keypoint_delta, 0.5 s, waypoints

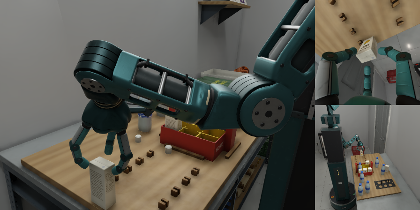R -109 292 468, -14 99 10, -11 9 -99, 60, tips 0 -38 152, 33 19 152, -33 19 152. Base. Camera 434, 1 32 95, 100 -3 0

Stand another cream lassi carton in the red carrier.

R501522500496501496497500508t500502501i498499501m502499501 B500500500
